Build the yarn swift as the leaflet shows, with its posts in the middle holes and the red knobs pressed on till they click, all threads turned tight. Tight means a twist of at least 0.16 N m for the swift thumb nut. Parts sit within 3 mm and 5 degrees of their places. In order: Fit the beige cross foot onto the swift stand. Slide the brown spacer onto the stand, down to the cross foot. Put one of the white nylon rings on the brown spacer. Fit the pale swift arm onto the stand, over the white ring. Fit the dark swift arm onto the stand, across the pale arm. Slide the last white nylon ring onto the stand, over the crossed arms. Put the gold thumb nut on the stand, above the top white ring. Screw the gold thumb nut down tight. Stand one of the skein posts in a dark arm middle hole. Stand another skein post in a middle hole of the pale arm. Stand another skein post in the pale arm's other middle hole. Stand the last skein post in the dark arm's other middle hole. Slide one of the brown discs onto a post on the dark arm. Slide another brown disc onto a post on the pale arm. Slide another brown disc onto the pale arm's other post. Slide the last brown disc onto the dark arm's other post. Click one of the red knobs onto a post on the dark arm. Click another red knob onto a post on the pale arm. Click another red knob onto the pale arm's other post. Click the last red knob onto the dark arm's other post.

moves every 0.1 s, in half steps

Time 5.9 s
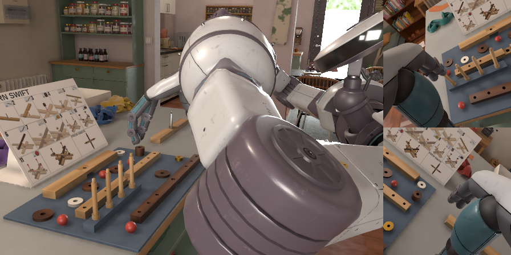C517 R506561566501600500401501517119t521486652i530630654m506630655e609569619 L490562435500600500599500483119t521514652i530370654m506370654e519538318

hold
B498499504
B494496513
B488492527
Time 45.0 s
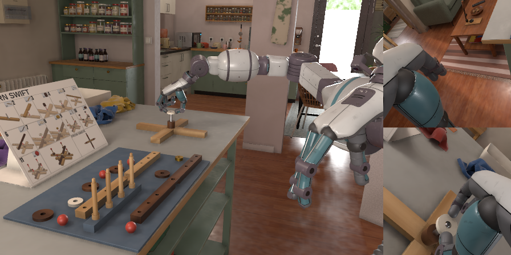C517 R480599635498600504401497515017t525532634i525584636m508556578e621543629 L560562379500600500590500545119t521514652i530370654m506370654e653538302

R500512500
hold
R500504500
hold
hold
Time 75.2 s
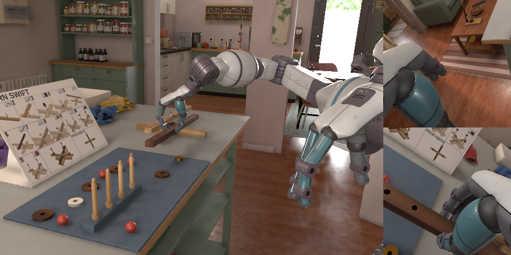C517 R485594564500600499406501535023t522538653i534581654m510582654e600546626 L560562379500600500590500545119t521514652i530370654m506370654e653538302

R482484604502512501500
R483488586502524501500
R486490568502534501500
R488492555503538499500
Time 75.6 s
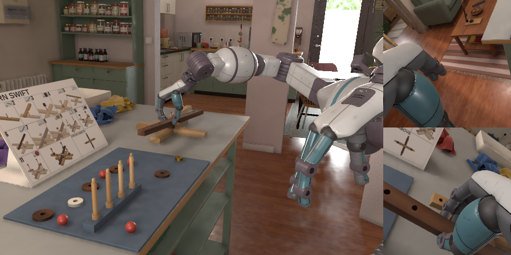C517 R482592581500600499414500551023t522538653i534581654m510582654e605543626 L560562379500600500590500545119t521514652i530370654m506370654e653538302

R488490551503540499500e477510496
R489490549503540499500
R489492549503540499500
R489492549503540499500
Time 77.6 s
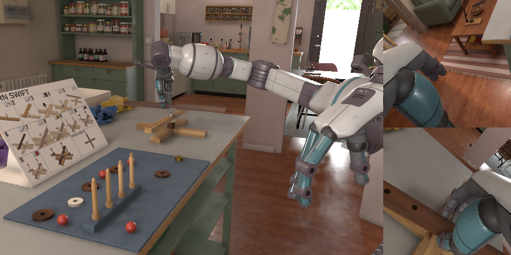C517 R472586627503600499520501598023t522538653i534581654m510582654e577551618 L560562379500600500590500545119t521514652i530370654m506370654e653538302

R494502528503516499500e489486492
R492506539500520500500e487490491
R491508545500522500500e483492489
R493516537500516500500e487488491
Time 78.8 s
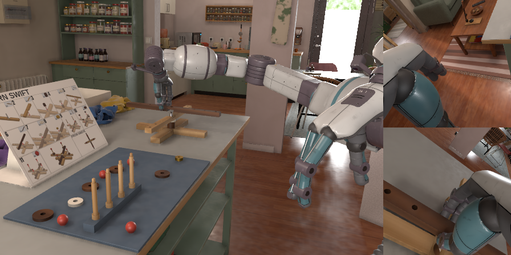C517 R470592637503600500535499594023t522538653i534581654m510582654e574546615 L560562379500600500590500545119t521514652i530370654m506370654e653538302

R497508494505498498500e496488495
R497508496e497486496
R500508500502500501500e499484497
R500510500e501488498
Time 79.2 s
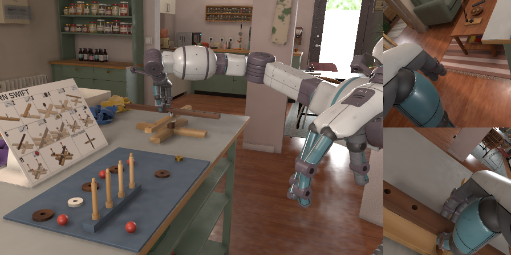C517 R470594636503600502534497594023t522538653i534581654m510582654e573543615 L560562379500600500590500545119t521514652i530370654m506370654e653538302

R501510498500500500500e501490498
R500510500e501494498
R500510500e501494498
R500510500e501492498
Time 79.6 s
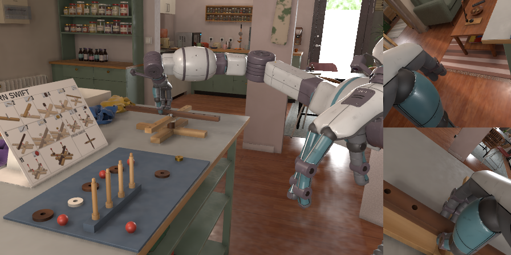C517 R469596636503600502534497594023t522538653i534581654m510582654e573541614 L560562379500600500590500545119t521514652i530370654m506370654e653538302

R502510501e503492499
R502512501e498496499
R500514500e498500499
R500514500e503496499
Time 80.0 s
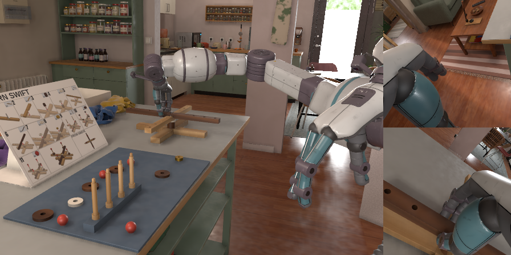C517 R470599636504600502534497594023t522538653i534581654m510582654e573540614 L560562379500600500590500545119t521514652i530370654m506370654e653538302

R500510500e501494498
R500510500e501494498
R500498500
hold
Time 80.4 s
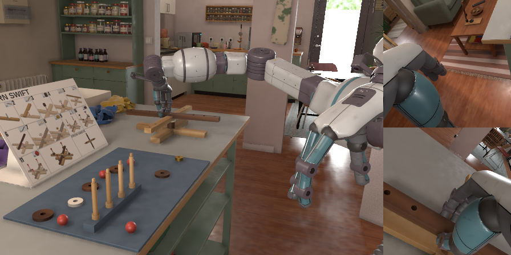C517 R470599636504600502534497594023t522538653i534581654m510581654e573539614 L560562379500600500590500545119t521514652i530370654m506370654e653538302

hold
hold
hold
hold
hold
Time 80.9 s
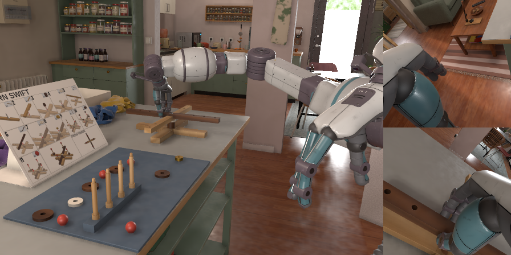C517 R470599636504600502534497594023t522538653i534581654m510581654e573539614 L560562379500600500590500545119t521514652i530370654m506370654e653538302

hold
R499502497e499492497
R499506497e497490496
R500510500e497490496
R500512500e499492497
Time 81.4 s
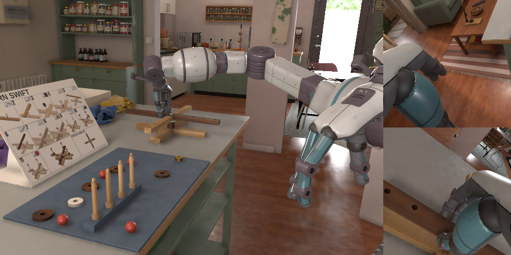C517 R470600636504600502534497594023t522538653i534581654m510581654e573537613 L560562379500600500590500545119t521514652i530370654m506370654e653538302

R500508500e499494497
hold
Rt503535487m498480492
hold
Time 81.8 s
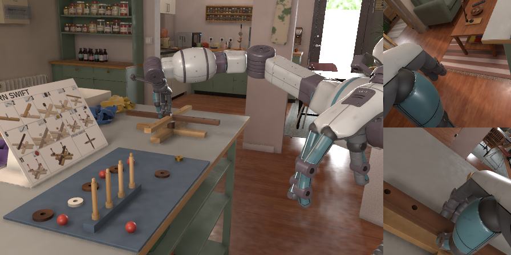C517 R470601636504600502534497594023t522538653i534581654m510581654e573537613 L560562379500600500590500545119t521514652i530370654m506370654e653538302

hold
Rt502522493i499489497m498488495
Rt500504499i500498499m500498499
Rt501500500i500501500m500501500
Rt500499500
Ri500501500m500501500
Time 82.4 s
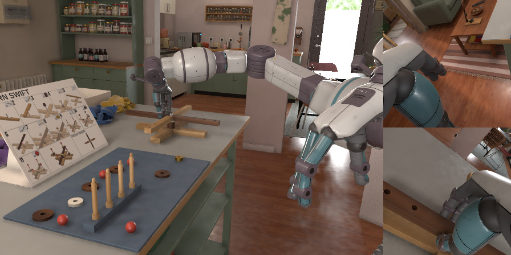C517 R470601636504600502534497594027t522535653i534583654m510583655e573537613 L560562379500600500590500545119t521514652i530370654m506370654e653538302

R500498500
R500480496t500497500i500504500m500504500e499474493
R499462490t500492499i499507500m500506499e498448483
R496450475t500492500e494434474
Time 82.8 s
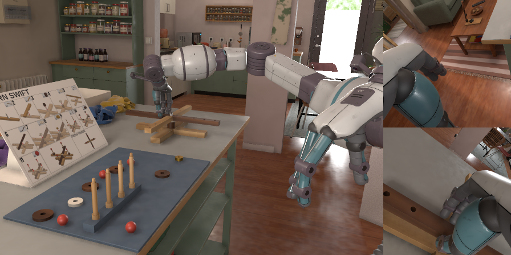C517 R469598635504600502534497594035t522532653i534587654m510587655e573532611 L560562379500600500590500545119t521514652i530370654m506370654e653538302

R492458464500498500500t500496500i500502500m499501500e490442472
R493476471i500499500e493462480
R495492488i500498500
Ri500498500
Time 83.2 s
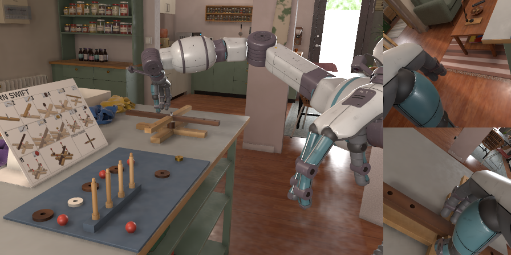C517 R468592630504600502533497594040t522528653i534589654m509588655e571523607 L560562379500600500590500545119t521514652i530370654m506370654e652538302

hold
hold
hold
Rt500499501i500502501m500499500
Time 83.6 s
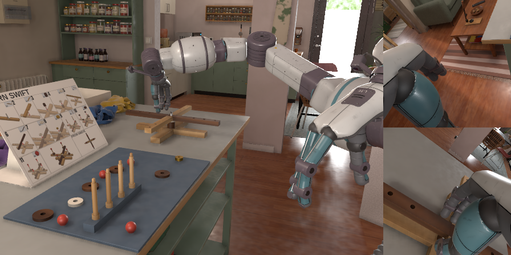C517 R468592630504600502533497594040t522528653i534588654m509588655e571524607 L560562379500600500590500545119t521514652i530370654m506370654e653538302

Rt499491502i498513503m499488493
Rt499476502i495527502m498471472
Rt500467500i492532499m499471454
Rt500470497i493526496m500483455
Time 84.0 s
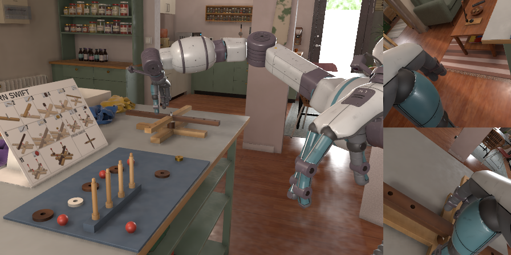C517 R468592630504600502533497594061t521505655i529615657m507560625e571524607 L560562379500600500590500545119t521514652i530370654m506370654e653538302

Rt501481497i493515496m501497472
Rt500491498m501498489
Rm501498493
hold
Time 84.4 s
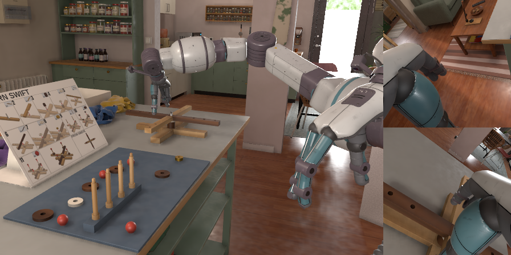C517 R468592630504600502533497594085t521487652i522629653m508554596e571524607 L560562379500600500590500545119t521514652i530370654m506370654e653538302

R499490490t500508501i500497501
R495470472t500511502i499494502m500500499
R487464445500494500500t500513501i499491502
R480474421500482500500t500511500i500490501
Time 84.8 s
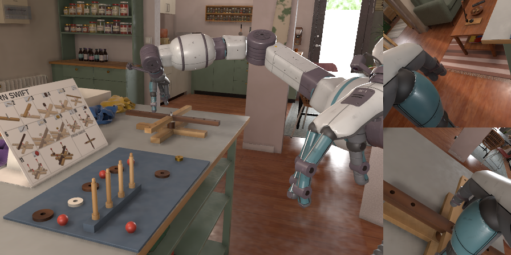C517 R467588625503600502532497595071t522497654i521623655m509554593e570521606 L560562379500600500590500545119t521514652i530370654m506370654e652538302

R478492411500470500500t500510500i500489500
R480504416500464500500t500509500i500490500
R482508424499462502500t500508499i500490500e505490498
R484510430499462502500t500510493i500490497
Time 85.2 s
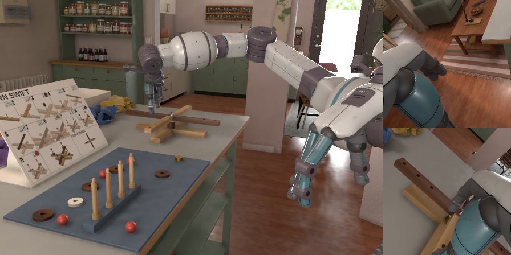C517 R463588607503600503509496599051t522510653i521609655m509554593e570519604 L560562379500600500590500545119t521514652i530370654m506370654e652538302

R484508430499462502500t501511486i500490492
R482508429497462501500t502510483i502491487
R482508429497462501500t502504489i503492484
R482510429497460501500t501504493i501497492
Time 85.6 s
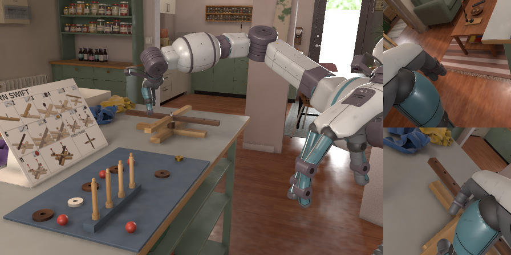C517 R459589593502600504483497598031t524523636i524595641m509554593e570518604 L560562379500600500590500545119t521514652i530370654m506370654e652538302

R482510429499460502500t500504497i501497494
R482508429499462502500i499500502m500500499
R484508430497462501500t501508497i501493501m500500497
R484510430497462501500t500499499i500498498m499500500e497504501
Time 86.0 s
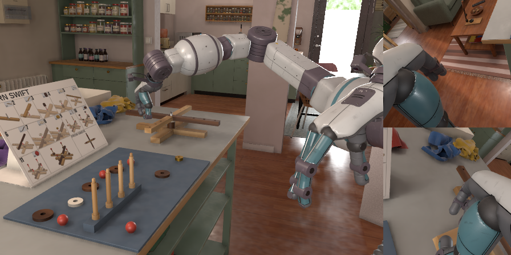C517 R455591578501600504456497590025t524528633i524592639m509554592e569519604 L560562379500600500590500545119t521514652i530370654m506370654e652538302

R482510429496462503500t500501499i501496495m499500500e496504500
R482510429497462501500t501506499i502492494m500500498
R482508429497460501500t500499501i500501500m501500501
R482510429497460501500
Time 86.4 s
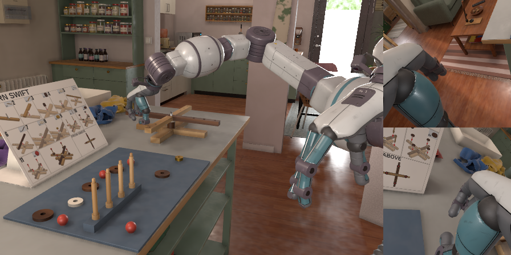C517 R452593564500600503434497575017t525532632i526585633m508554591e567519603 L560562379500600500590500545119t521514652i530370654m506370654e653538302

R482510429496462503500m500500502
R483510431497462501500
R482508429497462501500t500499500
R480510421497462501500
